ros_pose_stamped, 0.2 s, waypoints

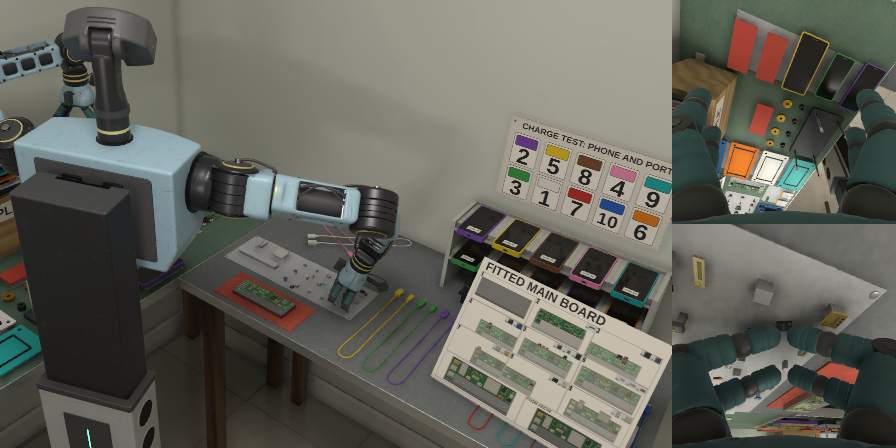R 367 -394 856, -1 39 -92, -100 -2 0, 3, tips 19 -10 109, 19 10 109, -19 10 109, -19 -10 109. L 419 319 1177, 0 0 -100, 0 -100 0, 112, tips 19 66 131, 19 -66 131, -19 -66 131, -19 66 131. Base. Camera -1015 -670 1982, 83 18 -53, 25 -96 7
right_pose: {position: {x: 0.3671, y: -0.3939, z: 0.8562}, orientation: {x: -0.702, y: 0.685, z: 0.142, w: 0.137}}
right_gripper: {position: 0.0034}
right_thumb: {thumb_x: 0.0186, thumb_y: -0.0097, thumb_z: 0.1086}
right_index: {index_x: 0.0186, index_y: 0.0099, index_z: 0.1090}
right_middle: {middle_x: -0.0186, middle_y: 0.0104, middle_z: 0.1093}
right_ring: {ring_x: -0.0186, ring_y: -0.0101, ring_z: 0.1093}
left_pose: {position: {x: 0.4186, y: 0.3190, z: 1.1770}, orientation: {x: 1.000, y: 0.000, z: -0.001, w: 0.000}}
left_gripper: {position: 0.1117}
left_thumb: {thumb_x: 0.0186, thumb_y: 0.0661, thumb_z: 0.1310}
left_index: {index_x: 0.0186, index_y: -0.0661, index_z: 0.1310}
left_middle: {middle_x: -0.0186, middle_y: -0.0661, middle_z: 0.1310}
left_ring: {ring_x: -0.0186, ring_y: 0.0661, ring_z: 0.1310}
base: {forward: 0.0000, left: 0.0000, turn_left: 0.000}

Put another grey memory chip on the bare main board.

right_pose: {position: {x: 0.3669, y: -0.3939, z: 0.8518}, orientation: {x: -0.701, y: 0.685, z: 0.140, w: 0.137}}
right_gripper: {position: 0.0031}
right_thumb: {thumb_x: 0.0186, thumb_y: -0.0092, thumb_z: 0.1086}
right_index: {index_x: 0.0186, index_y: 0.0096, index_z: 0.1088}
right_middle: {middle_x: -0.0186, middle_y: 0.0104, middle_z: 0.1094}
right_ring: {ring_x: -0.0186, ring_y: -0.0103, ring_z: 0.1095}
left_pose: {position: {x: 0.4182, y: 0.3190, z: 1.1772}, orientation: {x: 1.000, y: 0.000, z: -0.002, w: 0.001}}
base: {forward: 0.0000, left: 0.0001, turn_left: 0.000}
